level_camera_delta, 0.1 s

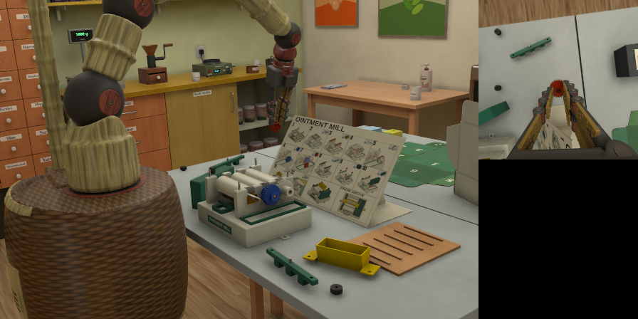R 100 356 1688, -14 96 23, 87 1 49, 20. Base. Camera 1254, -2 28 96, 100 6 0

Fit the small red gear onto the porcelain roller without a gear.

R488469457510499507490 B500500500
